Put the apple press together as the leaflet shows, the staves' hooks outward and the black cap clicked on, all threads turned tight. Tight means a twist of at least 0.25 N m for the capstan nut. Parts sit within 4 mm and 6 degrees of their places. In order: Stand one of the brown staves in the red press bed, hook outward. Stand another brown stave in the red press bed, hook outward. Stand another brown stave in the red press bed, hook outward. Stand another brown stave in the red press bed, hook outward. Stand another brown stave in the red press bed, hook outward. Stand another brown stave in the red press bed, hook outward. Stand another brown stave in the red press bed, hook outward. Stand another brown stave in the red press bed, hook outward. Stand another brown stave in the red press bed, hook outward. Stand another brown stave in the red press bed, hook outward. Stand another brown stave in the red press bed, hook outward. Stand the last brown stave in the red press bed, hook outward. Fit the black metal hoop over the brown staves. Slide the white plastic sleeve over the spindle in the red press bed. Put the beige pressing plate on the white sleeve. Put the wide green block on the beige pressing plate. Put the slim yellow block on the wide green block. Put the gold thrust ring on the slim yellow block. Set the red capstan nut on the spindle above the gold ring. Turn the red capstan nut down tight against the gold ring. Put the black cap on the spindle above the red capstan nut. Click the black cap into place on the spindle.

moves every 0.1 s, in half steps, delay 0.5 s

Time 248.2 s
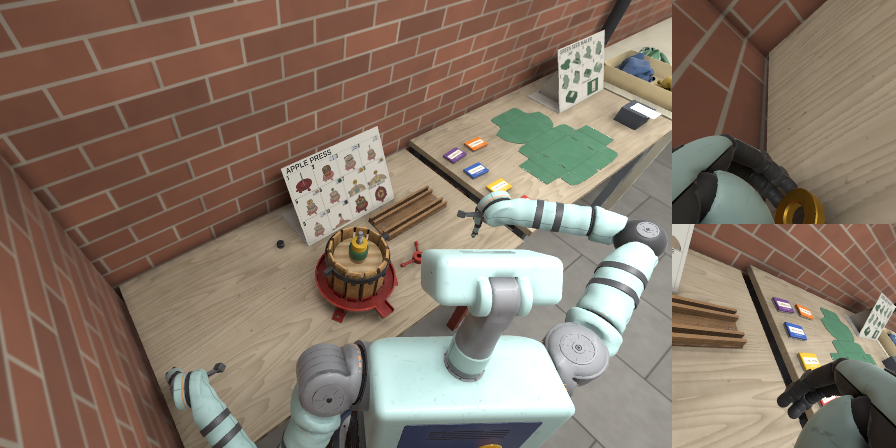C550 R609711430501600500535500594059t513503604i518575605m504575605e664653371 L406762332500600500583500445033t513485604i518439605m503440605e474739268

L565450587502542500500
L569448583500540498500
L571446579500538498500e435474561
L573442575502534498500e437472569
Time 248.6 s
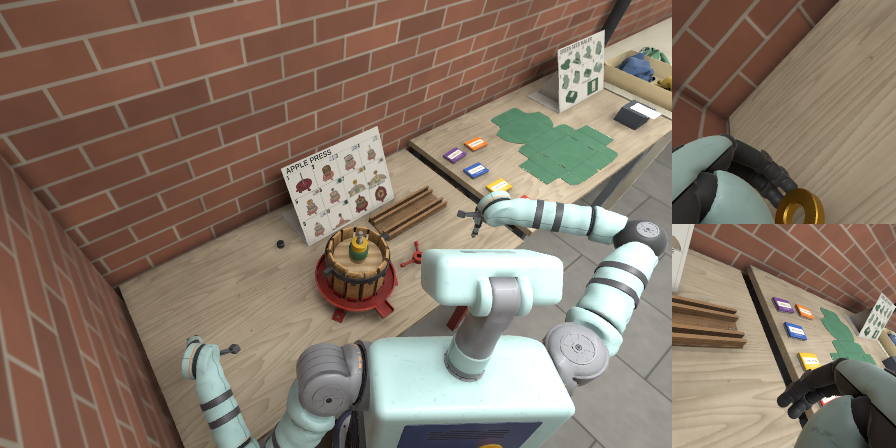C550 R609711430501600500535500594059t513503604i518575605m504575605e664653371 L418752351500600499560500420033t513485604i518439605m503440605e463737273

L575442573502530498500e437464575
L577442571502530498500e439456581
L579440567502530498500e445450587
L583440563502530498500e453446593
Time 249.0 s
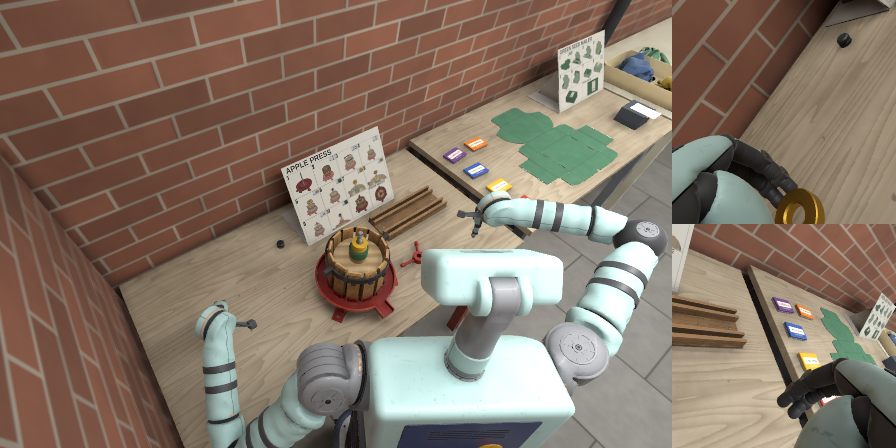C550 R609711430501600500535500594059t513503604i518575605m504575605e664653371 L433741369500600499533499406033t513485604i518439605m503440605e449732284

L587440559502530498500e463444597
L589442555500532498500e474442600
L591444551500534498500e484444602
L595444547502536498500e496448604
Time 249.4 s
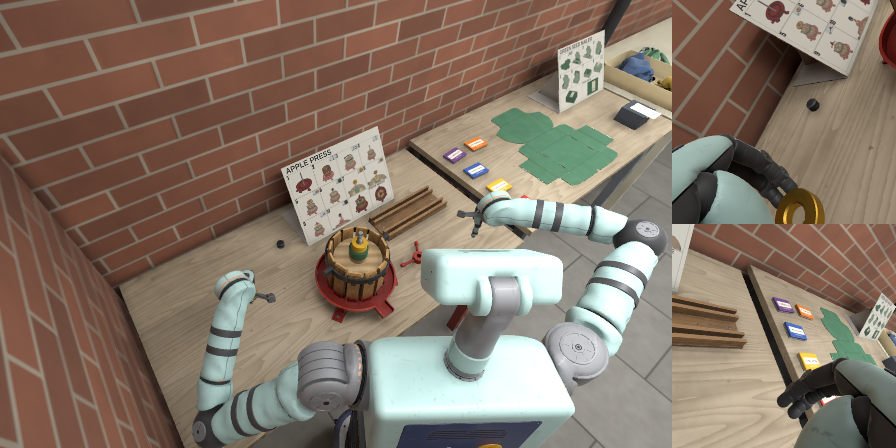C550 R609711430501600500535500594059t513503604i518575605m504575605e664653371 L449728385500600499510499401033t513485604i518439605m503440605e436723301

L599446546502536498500e508454606
L601446542502536498500e522458606
L603448538502538498500e534466605
L605450534502542498500e548474605
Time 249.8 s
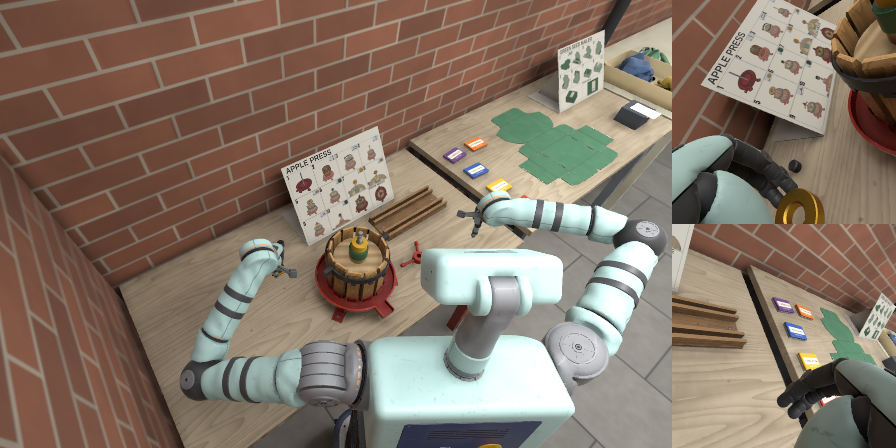C550 R609711430501600500535500594059t513503604i518575605m504575605e664653371 L469716397500600499486499401033t513485604i518439605m503440605e430710322

L608452532502546498500e558480601
L604460526500552498500e565488591
L594470517500554498500e567496577
L580482509502550498500
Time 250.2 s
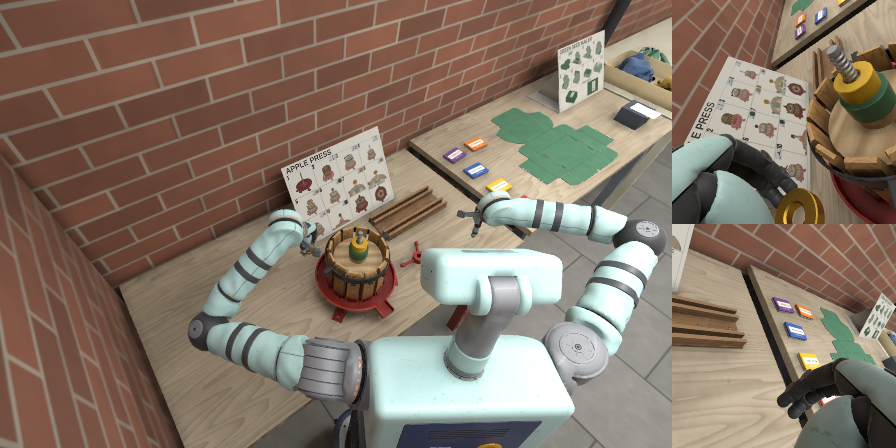C550 R609711430501600500535500594059t513503604i518575605m504575605e664653371 L490705407499600499460499408033t513485604i518439605m503440605e434701345

L562494503502544498500
L538506499500528498500
L518514498500514498500
L506512498
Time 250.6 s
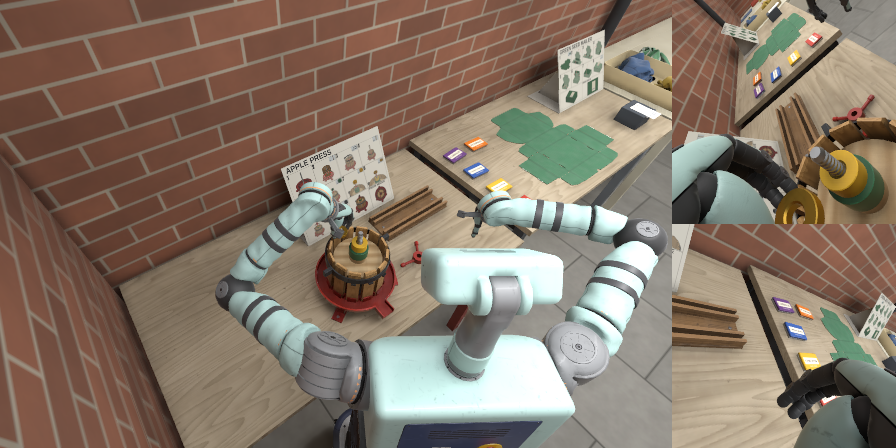C550 R609711430501600500535500594059t513503604i518575605m504575605e664653371 L512696413499600499429499430033t513485604i518439605m503440605e447697365

hold
hold
hold
L500504498t502485497m501505498
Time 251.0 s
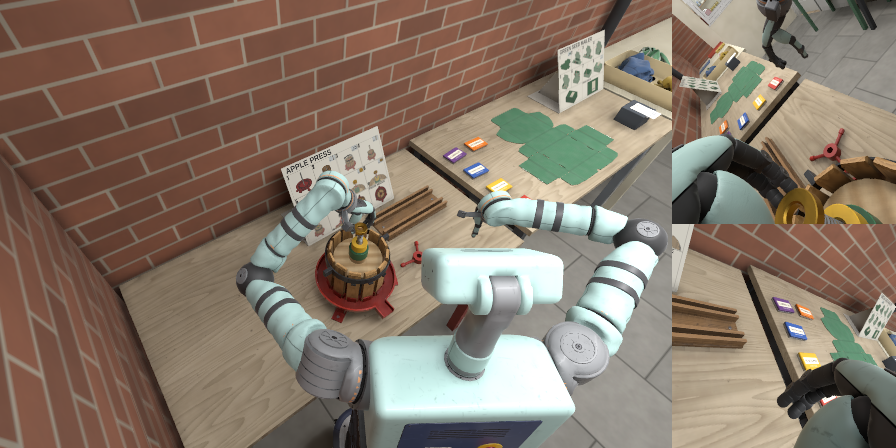C550 R609711430500600500535500594059t513503604i518575605m504575605e664653371 L521697413500600499415499448033t513485604i518439605m503440605e455699371

L500508498
L498510500
L498510500
L500510498
L502510496
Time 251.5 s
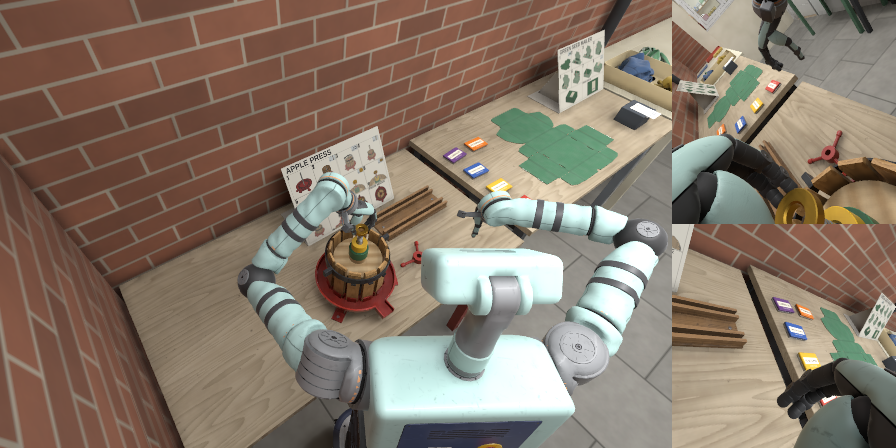C550 R609711430500600500535500594059t513503604i518575605m504575605e664653371 L521698413500600500415500448033t513485604i518439605m503440605e455700370

L500510498
L500510498i498511498
L500508498
hold
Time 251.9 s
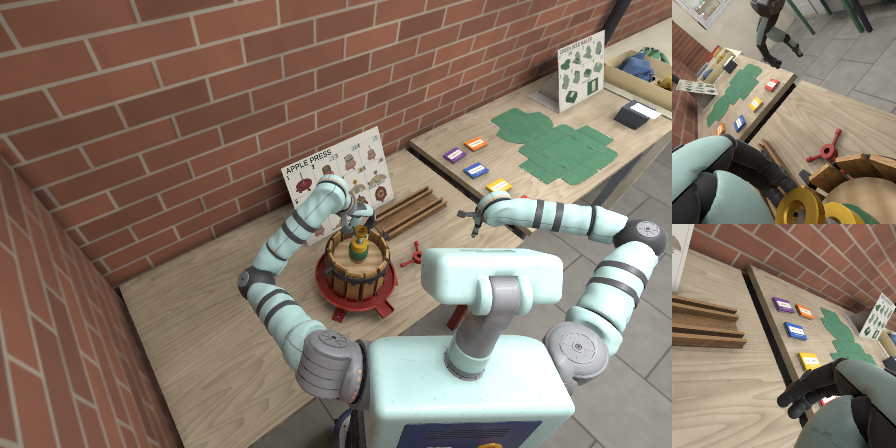C550 R609711430500600500535500594059t513503604i518575605m504575605e664653371 L521700414500600500415500448033t513485604i518439605m504440605e455702370

hold
hold
L500518496e506522494
L500534498
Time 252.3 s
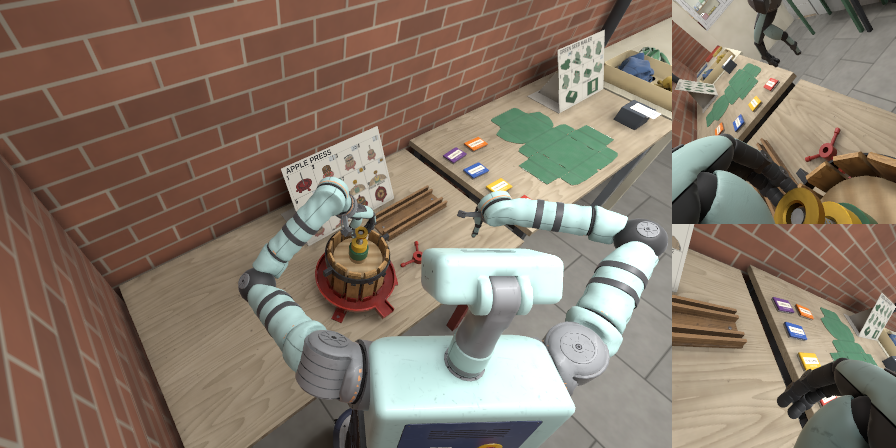C550 R609711430500600500535500594059t513503604i518575605m504575605e664653371 L521701414500600500415500448033t513485604i517439606m504440605e455703369

L500534498
L498526496
L500522496
L500518498
L500512498
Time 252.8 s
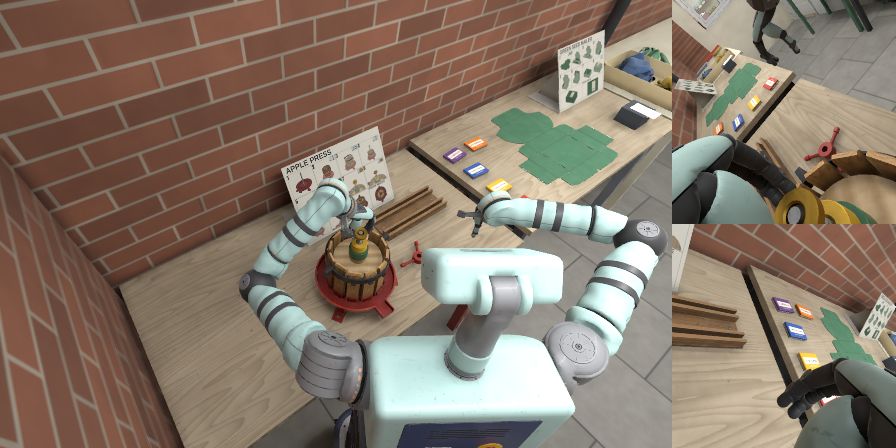C550 R609711430500600500535500594059t513503604i518575605m504575605e664653371 L521704414500600500415500448033t513485604i517439606m504440605e456707368

hold
hold
R488516502500490500500t500502500 Lt500489498i500508498m500504499
R474534508500476500500t500507500i500497500m500498500 Lt500496500i500503500m500501500
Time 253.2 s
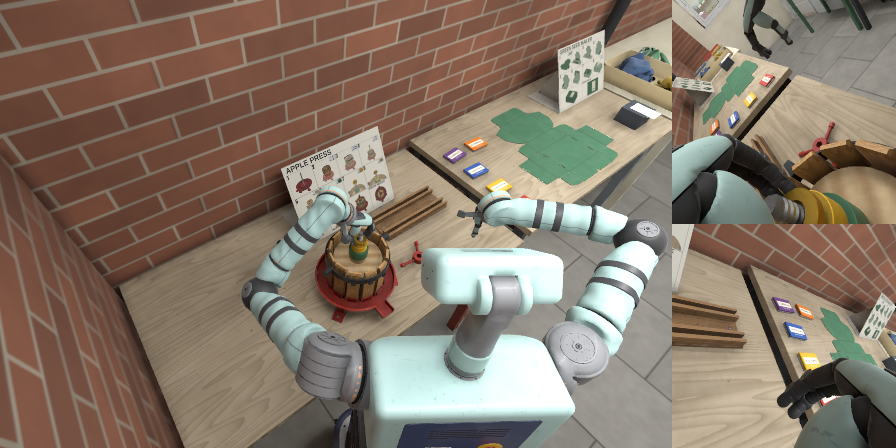C550 R609711430500600500535500594059t513503604i518575605m504575605e664653371 L521710414500600500415500448033t513485604i517439606m504440605e456711366

R458556513500460500500t500502500i500498500 Lt500501500i500499500m500499500
R446574517500446502500i500499500 Lt500501500i500499500
R436586519502440502500 Lt500501500i500498500m500498500
R432592521502438502500 L500496498t500502500i500498500m500497500
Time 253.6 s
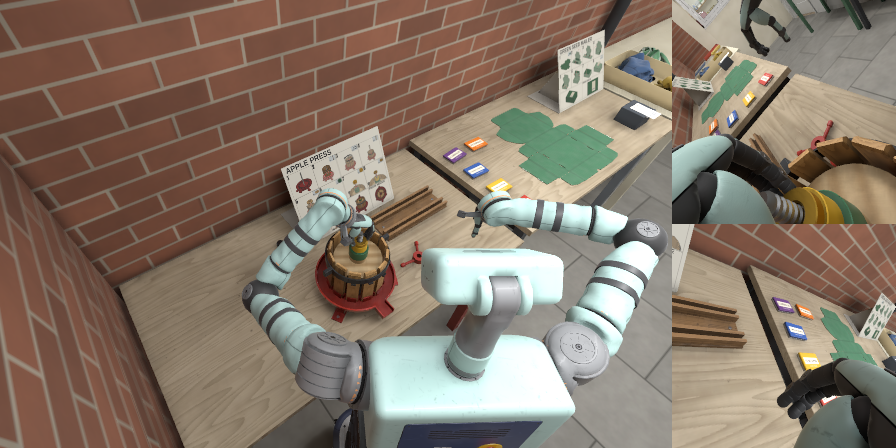C550 R609712430500600500535500594059t513503604i518575605m504575605e664654371 L521710414500600500415500448033t514485604i517439606m504440605e456711366

R430592521500438502500 L498472498t500505500i500493500m500493500
R432590521502438502500e460558529 L496446498t500508500i500491500m500491500
R440580519502444502500e460548525 L484444500502496500500t500505500
R452566513502454502500 L466454501502488498500i501497499
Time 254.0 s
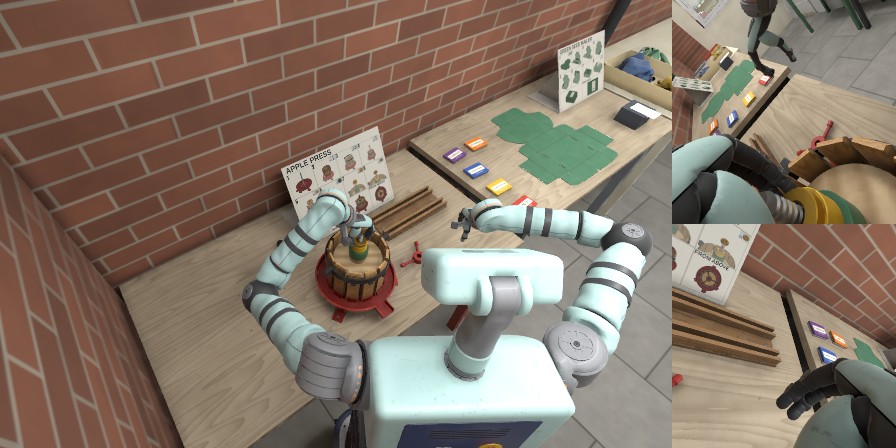C550 R598725433500600499502501600054t513506604i518573605m504573605e661665377 L521710414500600500415500448037t513487605i517437606m504438605e456711366

R472554508502470500500 L434468507500478498500e464476479
R488542502 L404480511500470500500e455482463
R496526498 L388486512500466500500e449484453
R498508498500498502500 L384486514500466500500e451484453
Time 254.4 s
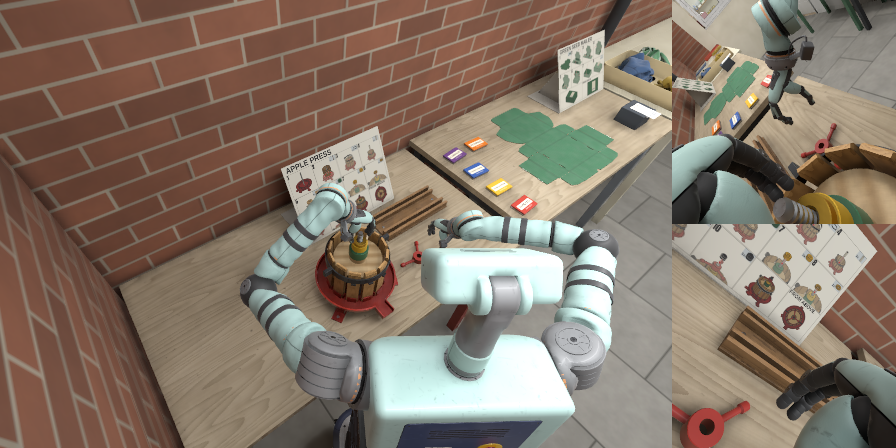C550 R584744438500600499458501591055t513506604i518573605m504573605e653678383 L521703414500600500415500447050t513493605i517430606m503430605e454703369

R502502498 L384486516500466502500e459482457
L382488516500466502500e465482459
L382488516500466502500e471484464
L384488516500466502500e476484470
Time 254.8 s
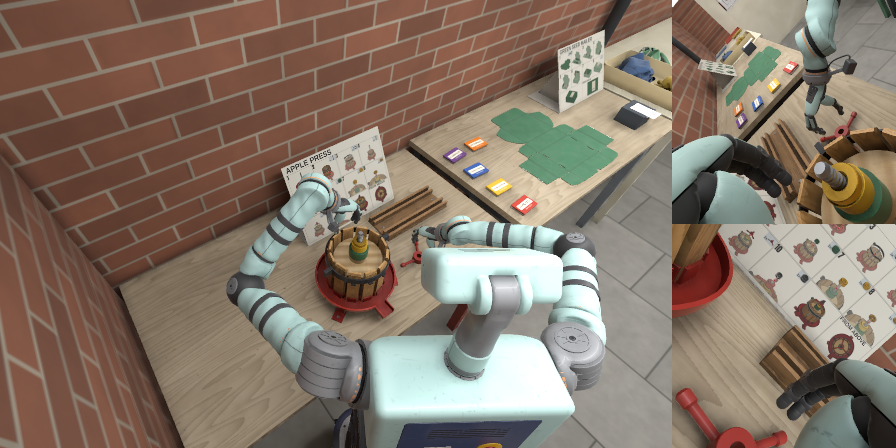C550 R578755440501600500442501581055t513506604i518573605m504573605e649683384 L504696416501600500426501433053t513494605i518428605m503428605e444699361

L388488514500466502500e480482476
L396488512500468502500e486484482
L418492511500474502500
L444494507500480502500
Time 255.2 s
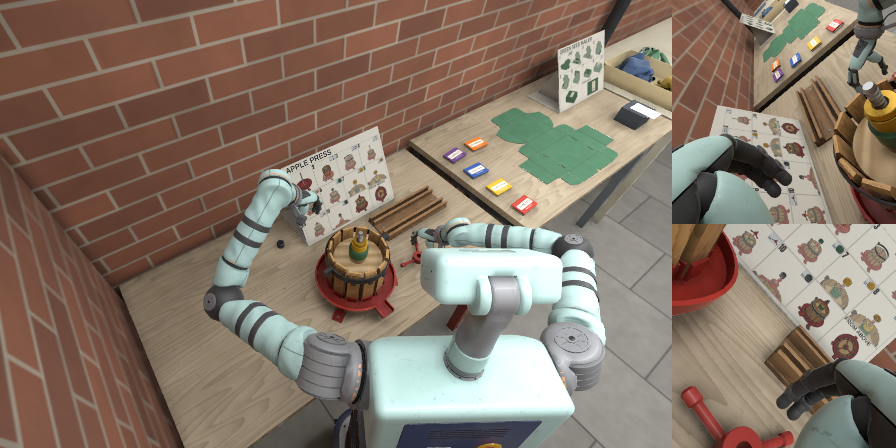C550 R578755440500600500441500581055t513506604i518573605m504573605e649684384 L478693420501600500446501416053t513494605i518428605m503428605e436696352

L470498504
hold
hold
hold
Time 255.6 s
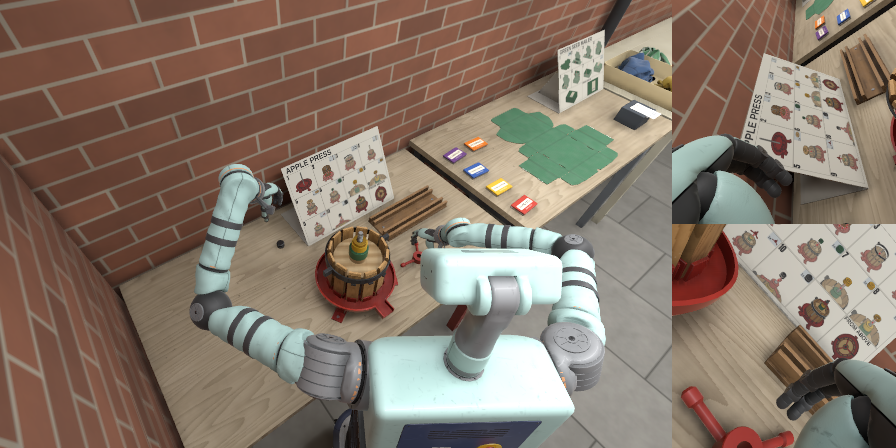C550 R578755440500600500441500581055t513506604i518573605m504573605e649683384 L454690423501600500467500406053t513494605i518428605m503428605e433693347

hold
hold
hold
L504500498
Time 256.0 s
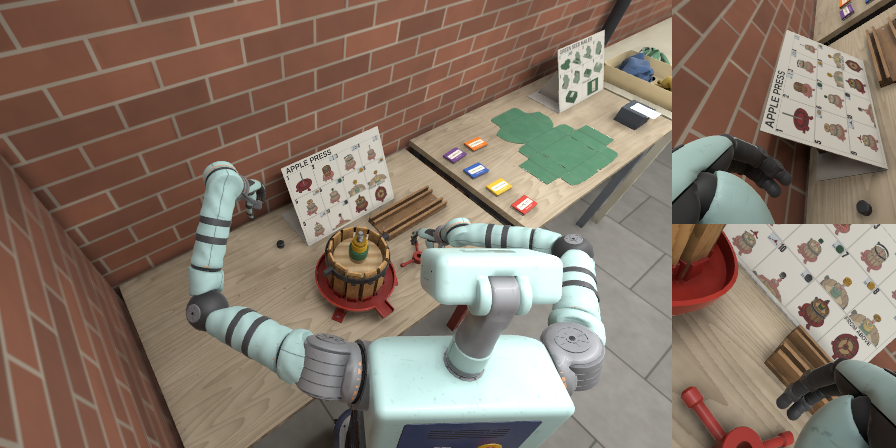C550 R578755440500600500441500581055t513506604i518573605m504573605e649683384 L449689424500600500473500404053t513494605i518428605m503428605e432692347

hold
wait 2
R502522498
R502542498502502500500t500502500i500498500m500498500
R502548498t500506500i500497500
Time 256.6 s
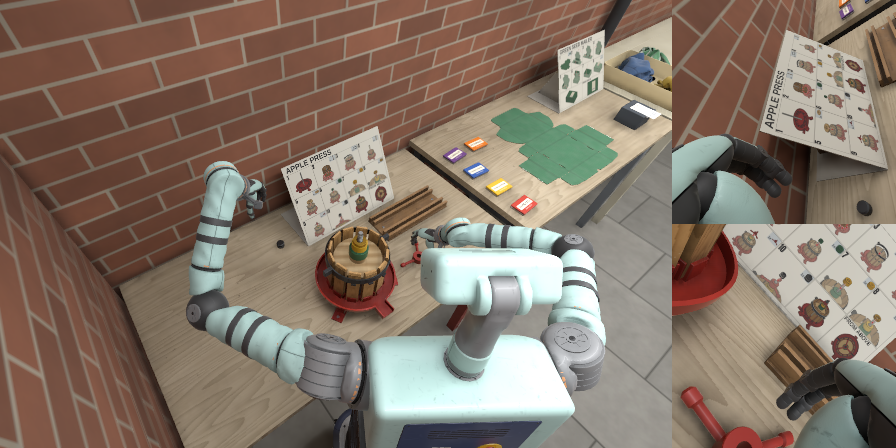C550 R578755440500600500441500581055t513506604i518573605m504573605e649683384 L449689424500600500473500404053t513494605i518428605m503428605e432692347

R502544498t500503500i500498500m500498500
R500528498t500505500i500495500m500495500
Rt500505500i500495500m500495500
Ri500495500m500495500
Rt500504500i500495500m500495500
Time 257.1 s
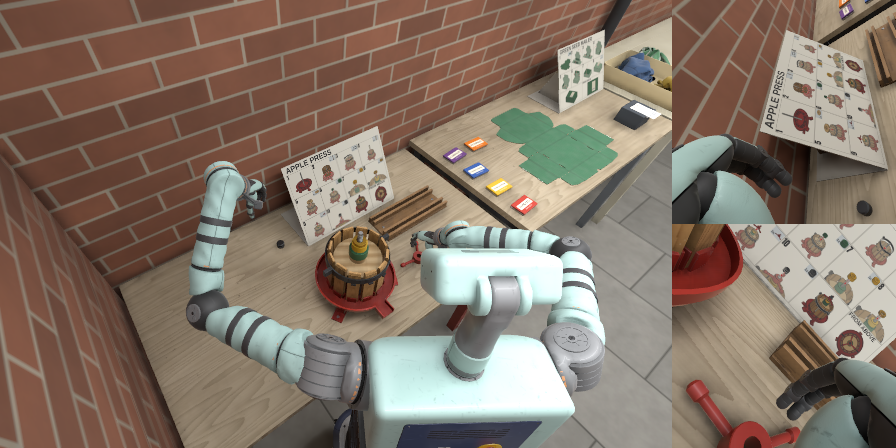C550 R578761440500600500442500581053t513507604i518572605m504572605e648688384 L449689424500600500473500404053t513494605i518428605m503428605e432692347

Rt500499500i500495500m500495500
Ri500495500m500495500
Rt500503500i500498500m500499500
Rt500512499i500495499m500499499
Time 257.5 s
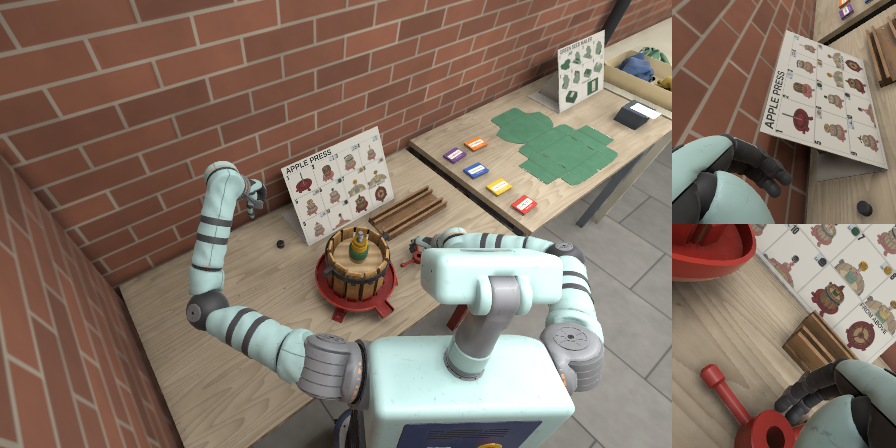C550 R578766440500600500442500581042t513513604i518567605m504567605e648691384 L449689424500600500473500404053t513494605i518428605m503428605e432692347

Rt501520496i500491498m500497498
R502498498t501521496i500489498m500495499
R500480498500498500500i499487497m500493498
R494456498500494500500t502519496m500492498
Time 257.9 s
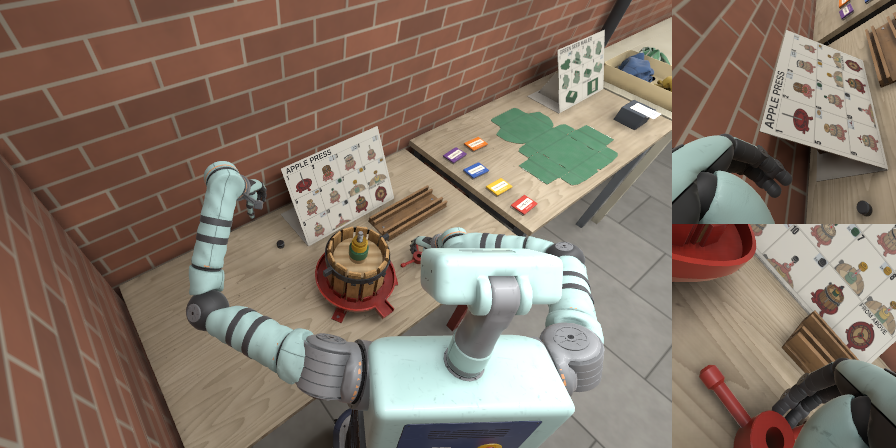C550 R578766440500600500442500581039t513512604i518562606m504562606e648691384 L449689424500600500473500404053t513494605i518428605m503428605e432692347

R480434494500482500500
R468416490500470500500
R458402485500458500500
R448396483500448500500
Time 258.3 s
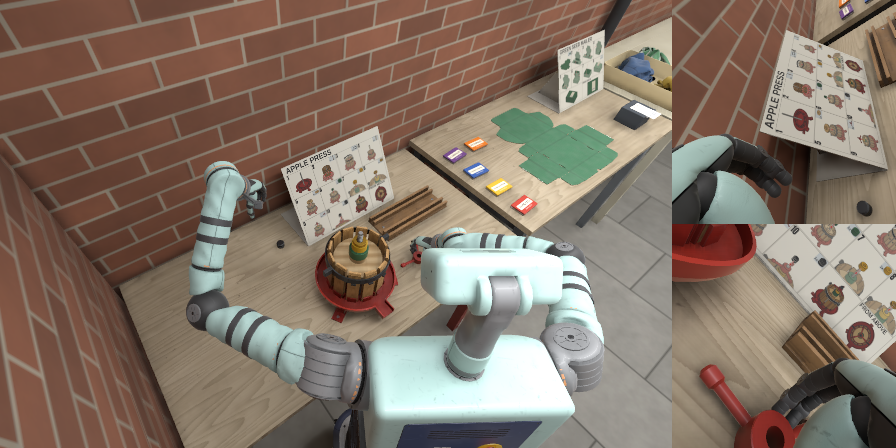C550 R579765440500600500442500581035t513515604i518563605m504563605e648690384 L449689424500600500473500404053t513494605i518428605m503428605e432692347

R444394483500440500500
R442392481498436500500
R438392479498430500500
R434396475500428502500
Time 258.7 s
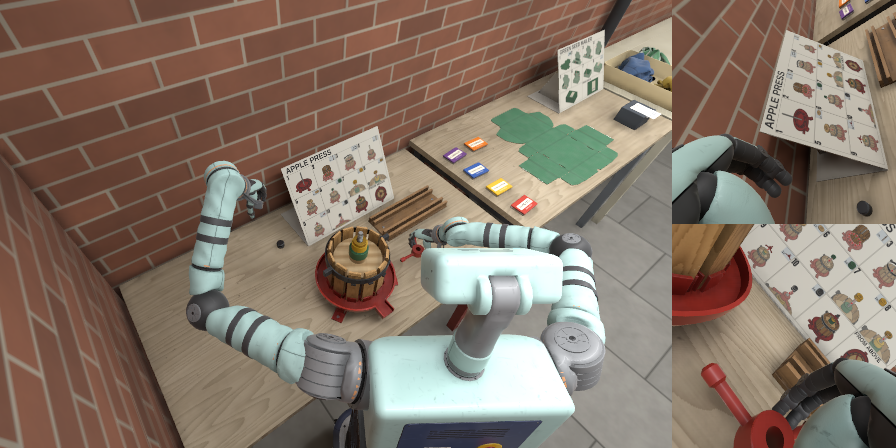C550 R573750439500600500429500571035t513515604i517563605m503563605e647678386 L449689424500600500473500404053t513494605i518428605m503428605e432692347

R428402469500430502500
R423410463498434500500
R419418457498440500500
R417426453500446502500e396484506
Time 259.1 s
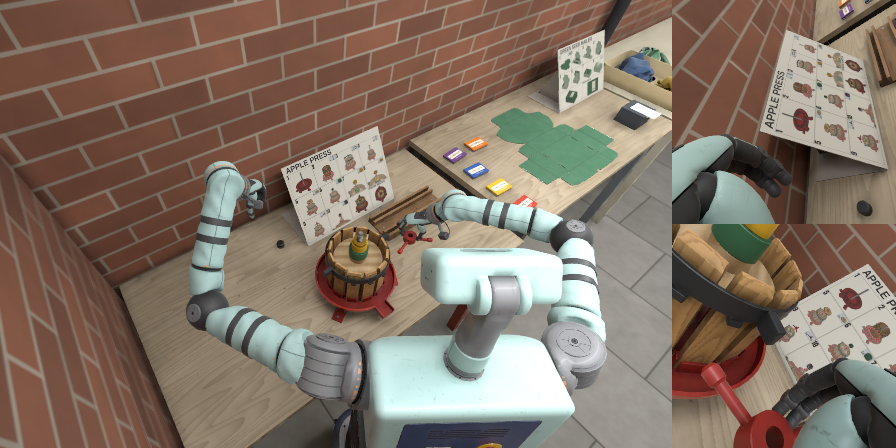C550 R561727435501600500405501532035t513515604i517563605m503563605e641672388 L449689424500600500473500404053t513494605i518428605m503428605e432692347

R419438449500454502500e398500500
R425452447500464500500e402504495
R437468453502474500500e420498491
R451482461502484500500e444498489
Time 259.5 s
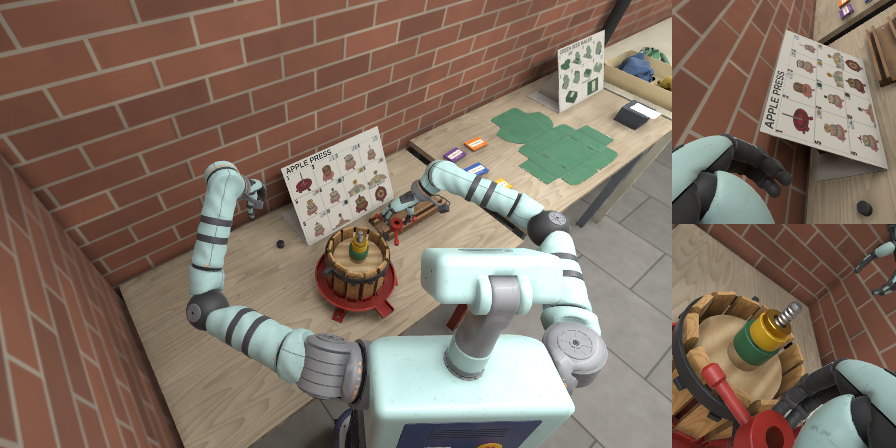C550 R545706429501600500402501481035t513515604i517563605m503562605e622667392 L449689424500600500473500404053t513494605i518428605m503428605e432692347

R470500472500490500500e466510491
R486512484
Rt500520495
hold
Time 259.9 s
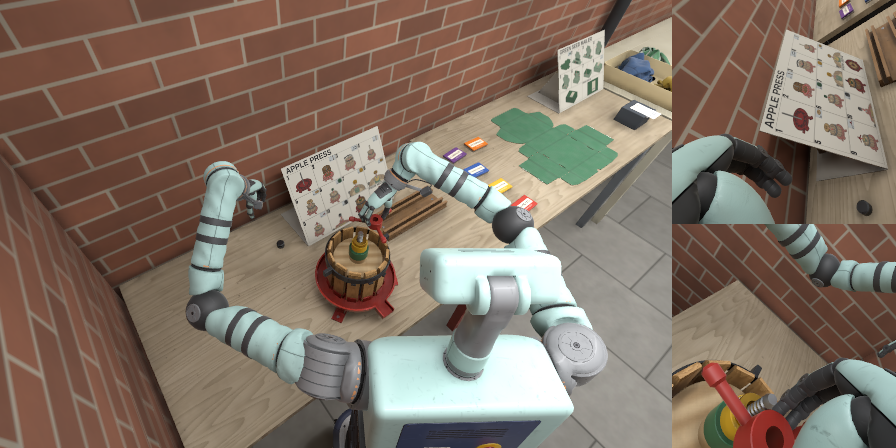C550 R527694418500600500413500451035t513515604i517563605m503562605e602667391 L449689424500600500473500404053t513494605i518428605m503428605e432692347

hold
R502500496
hold
R502504498498500500500
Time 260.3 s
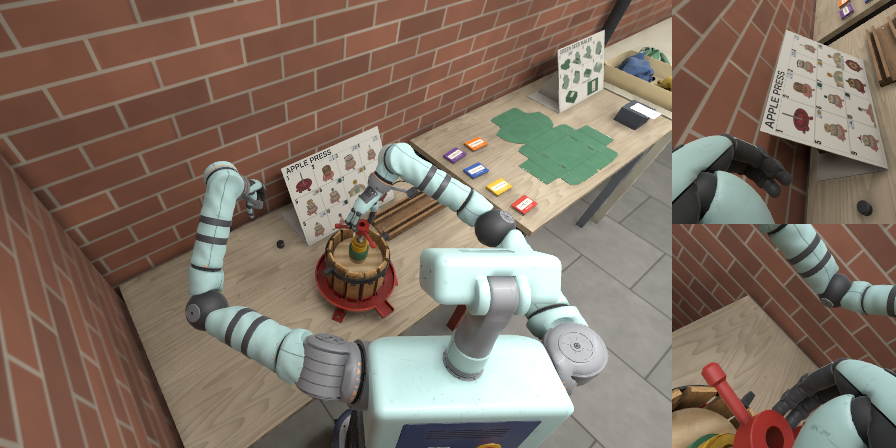C550 R521694413501600500416501445035t513515604i517563605m503562605e597669390 L449689424500600500473500404053t513494605i518428605m503428605e432692347

R502508498496500500500
R502510498
R504510498
R504510496
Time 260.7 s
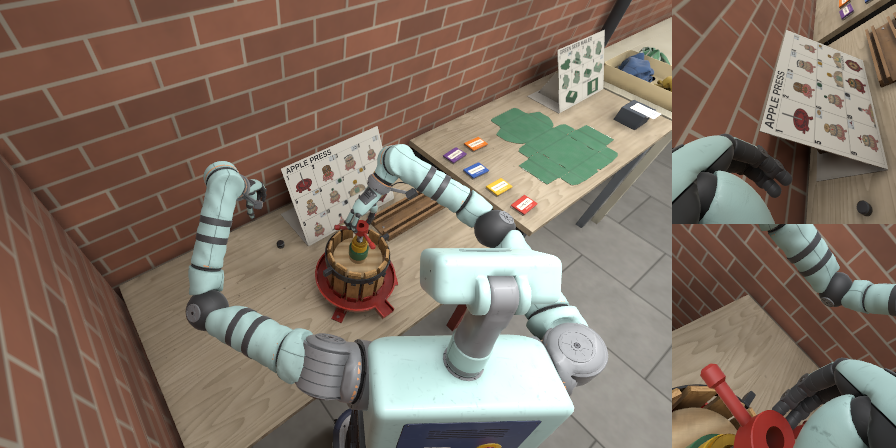C550 R521694413501600500416500445035t512515604i517563605m503563605e597669390 L449689424500600500473500404053t513494605i518428605m503428605e432692347

R502508496500500500500
R502508498
R502510498
R502510496
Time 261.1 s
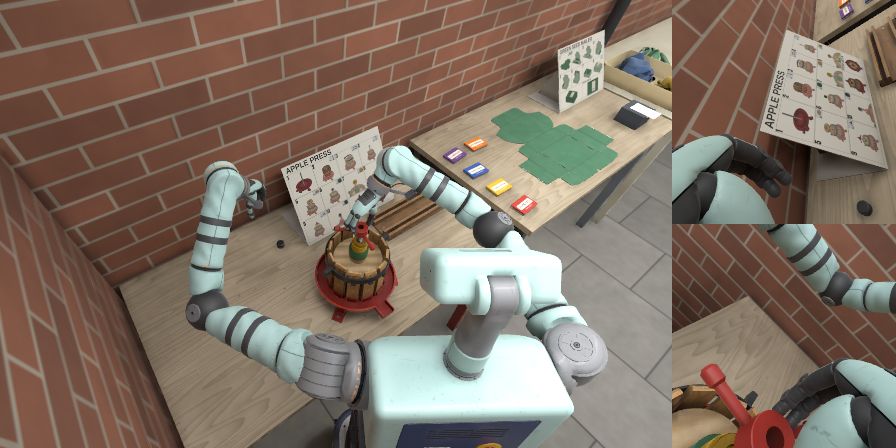C550 R521697413501600498416500445035t512515604i517563605m503563605e597670390 L449689424500600500473500404053t513494605i518428605m503428605e432692347

R502510496m500494499
hold
R502500498
hold
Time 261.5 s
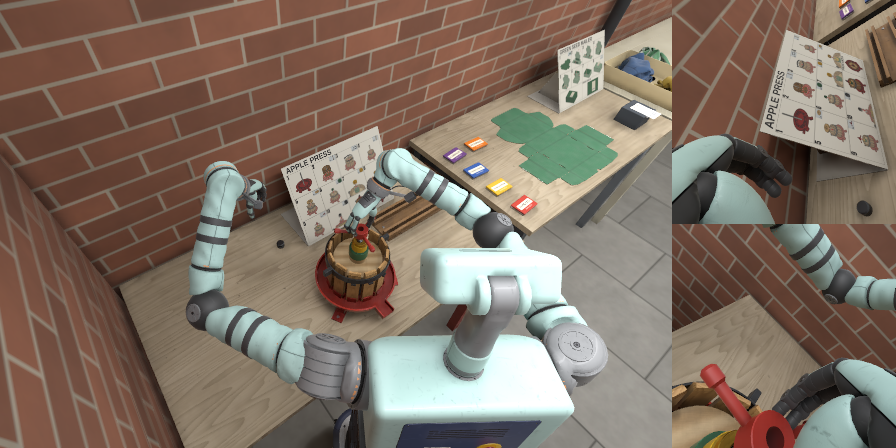C550 R521699413501600498416500445035t513515604i518562605m503562605e597672390 L449689424500600500473500404053t513494605i518428605m503428605e432692347

hold
hold
hold
hold
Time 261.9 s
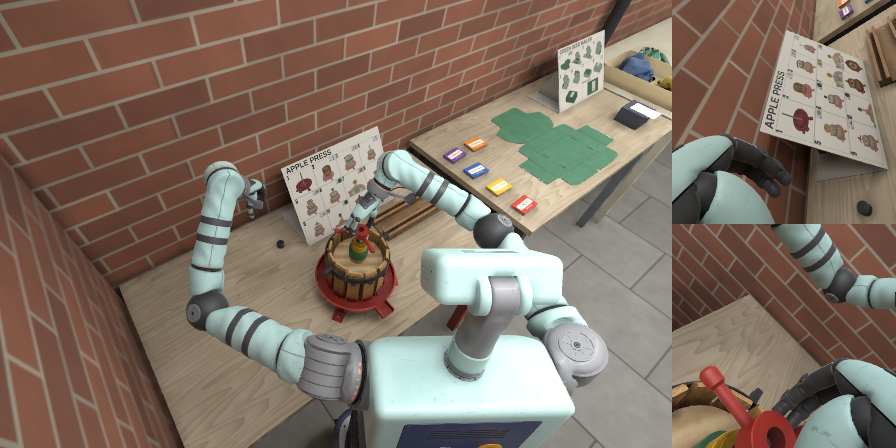C550 R521699413501600498416500445035t512515604i517562605m503562605e597672390 L449689424500600500473500404053t513494605i518428605m503428605e432692347

R500500498500518500500
R500500498500538500500
R500502498500550500500
R500502498500556500500
R500502498500558500500
R500502498500560502500
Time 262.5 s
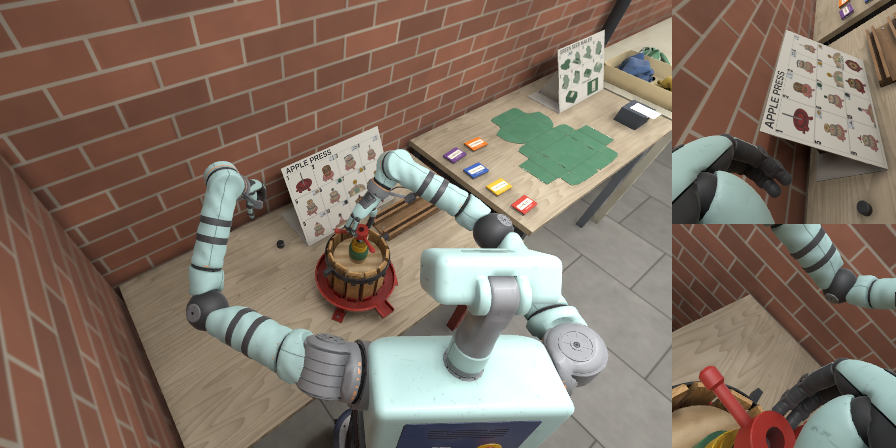C550 R521699413501600498415500447035t512515604i518562605m503562605e599672391 L449689424500600500473500404053t513494605i518428605m503428605e432692347

R500502498500560502500
R500502498500556500500t503520496
R500500498500550500500
R500502498500542500500t503515497i500491498m501496499
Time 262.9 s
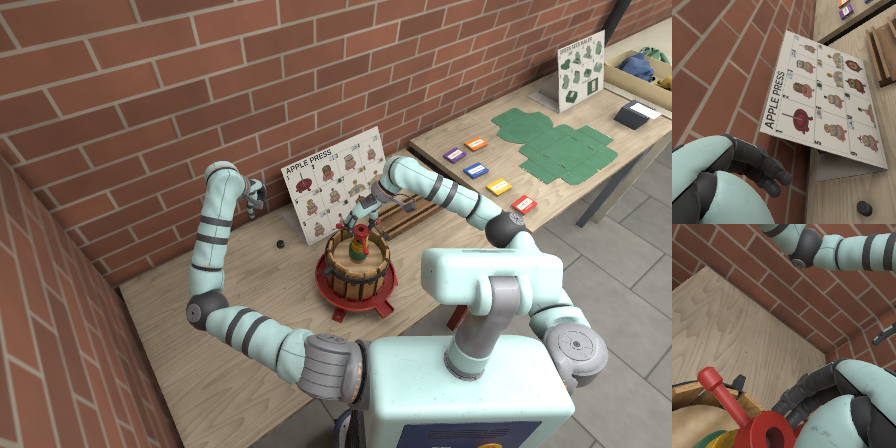C550 R521699413501600498401500483035t512515604i518562605m503562605e609671392 L449689424500600500473500404053t513494605i518428605m503428605e432692347

R500502498500524500500t501505500i500497500m500499500
Rt499500500i500501500m500501500
Rt500499500i500502500m500501500
R502502498t500499500i500502500m500502500
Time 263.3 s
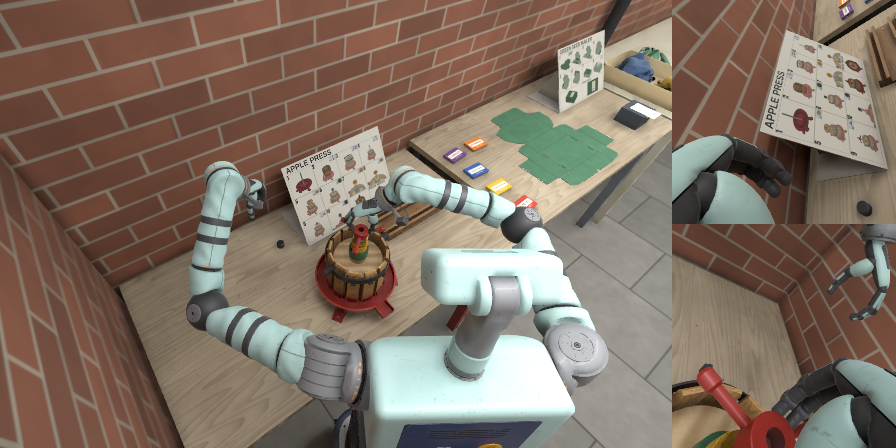C550 R521699413499600498403500526035t512514604i518562605m503562605e614665392 L449689424500600500473500404053t513494605i518428605m503428605e432692347

Rt500499500i500503500m500503500
Rt501496500i500506500m500506500
Rt502492500i500508500m500508500
Rt501495500
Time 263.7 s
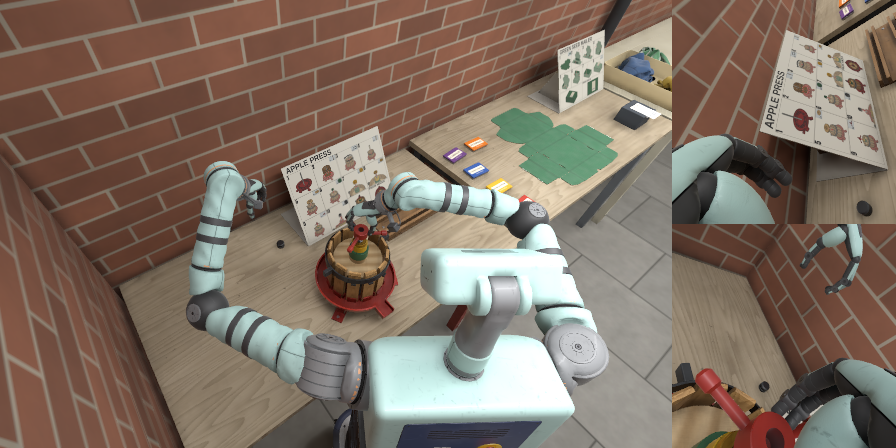C550 R520699413499600498408500540039t511512605i518563605m503563605e614662392 L449689424500600500473500404053t513494605i518428605m503428605e432692347

hold
hold
Rt501500500
hold
hold
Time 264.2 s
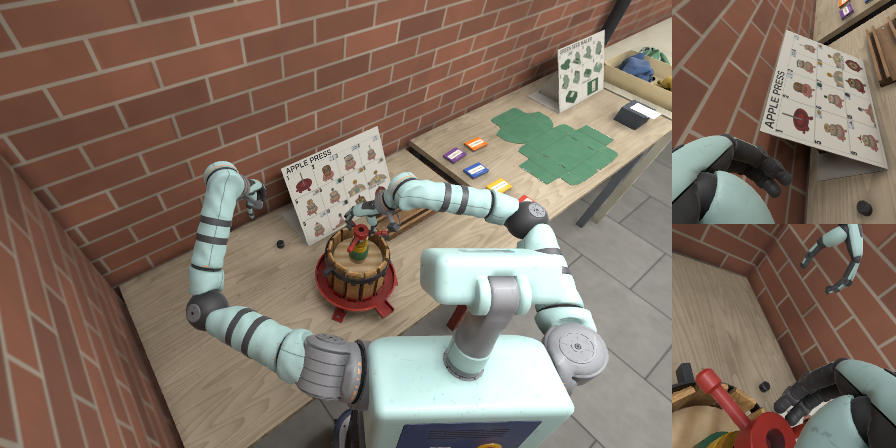C550 R520699413499600498408500540051t512507605i518570605m503570605e615662392 L449689424500600500473500404053t513494605i518428605m503428605e432692347

R502498498
R500484498
R494472496
R476476492
R460486487502502500500
R454494487504502498500
R458496489
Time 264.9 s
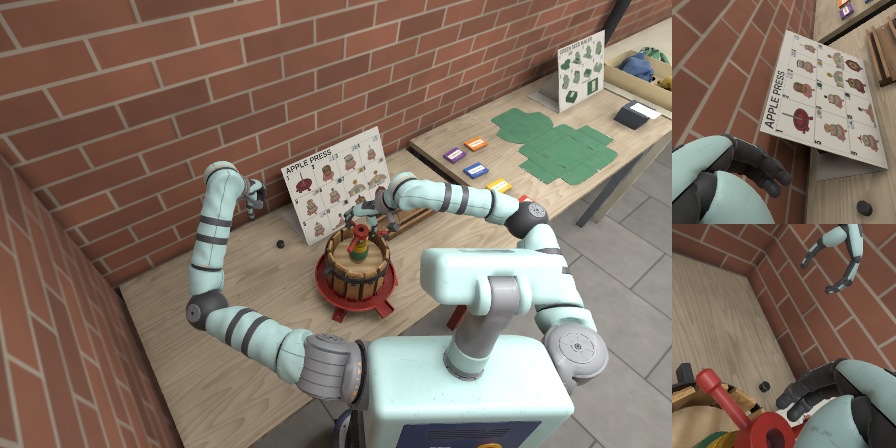C550 R520698413499600498408500540054t513506605i518572605m503572605e614662392 L449689424500600500473500404053t513494605i518428605m503428605e432692347

R476498492
hold
hold
R504500498
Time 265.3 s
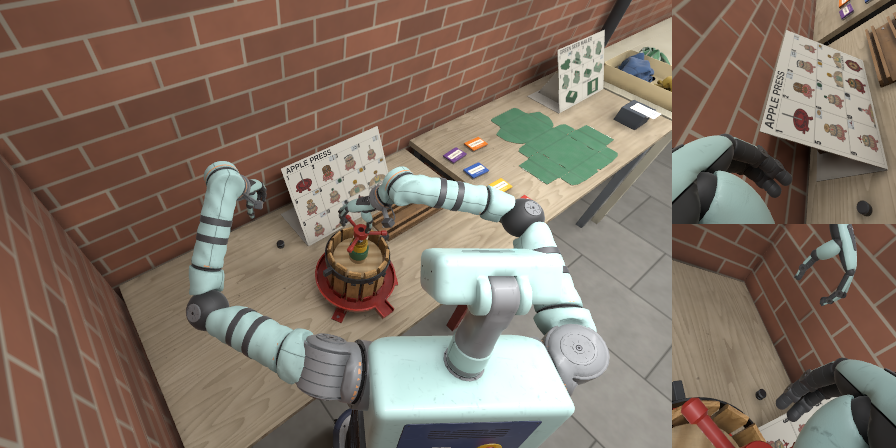C550 R514694412500600499409500541054t513506605i518572605m503572605e606658390 L449689424500600500473500404053t513494605i518428605m503428605e432692347

hold
hold
hold
R504500498
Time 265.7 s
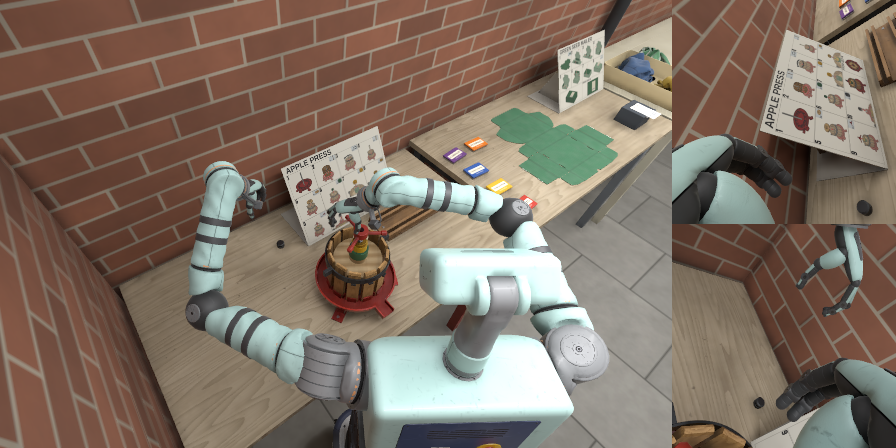C550 R509693411500600500409500541054t513506605i518572605m503572605e603658390 L449689424500600500473500404053t513494605i518428605m503428605e432692347

hold
hold
hold
Rt504502500i500503500m500501500
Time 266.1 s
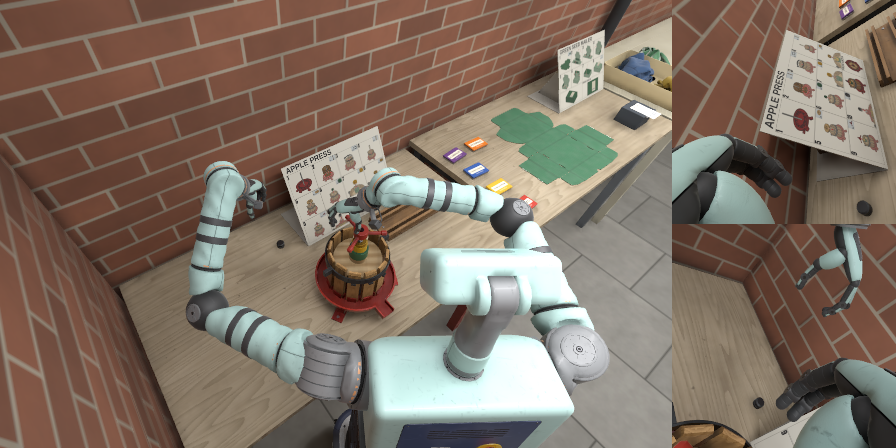C550 R509693411500600500409500541054t513506605i518572605m503572605e603658390 L449689424500600500473500404053t513494605i518428605m503428605e432692347

Rt525516499i501513498m500509501
Rt543537489i502533489m500528498
Rt541555474i504540481m500545488
Rt516562462i503532480m501541484
Rt494549467i502516487m501525486
Ri501507492m501511491
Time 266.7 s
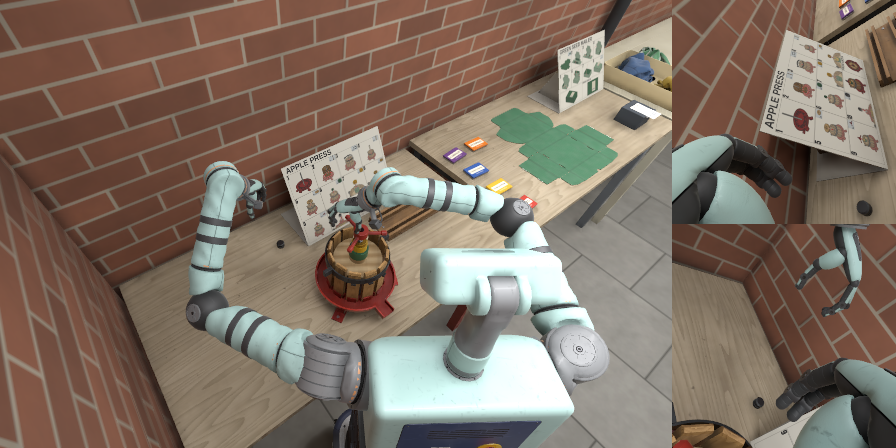C550 R509693411500600500409500541054t516507605i518574605m503573606e603658390 L449689424500600500473500404053t513494605i518428605m503428605e432692347

Rt495509492i499500500m500503497
Rt496496504i495482515m499482511
Rt493483511i492454525m499439513
Rt483472511i493432519m501420488
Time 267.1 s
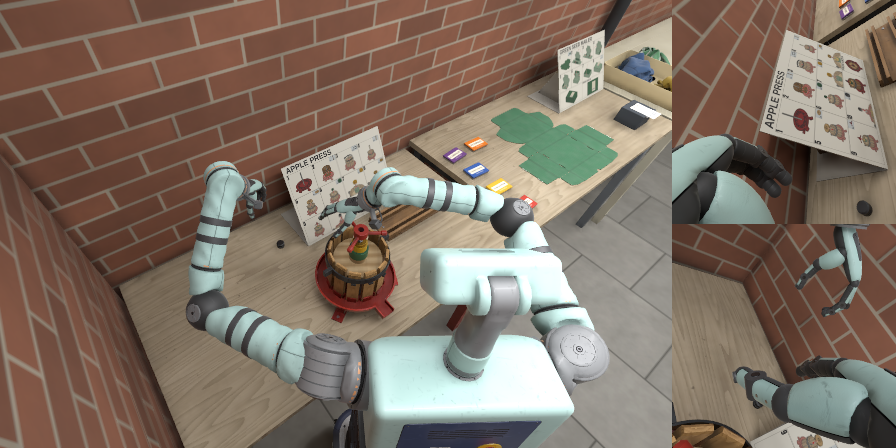C550 R509693411500600500409500541038t562567576i522616587m503620594e603658390 L449689424500600500473500404053t513494605i518428605m503428605e432692347

Rt474464501i497443507m502437464
Rt475468494i500467499m504470461
hold
Rt492491497i500496499
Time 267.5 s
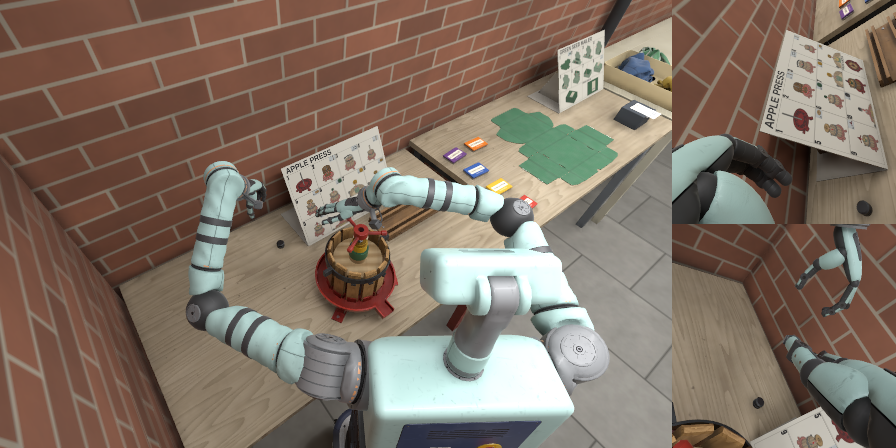C550 R509693411500600500409500541018t551582567i519609593m503614598e603658390 L449689424500600500473500404053t513494605i518428605m503428605e432692347

Rt497497499i500498500
R502510500t498498499i501495499
R500524508
R500536518
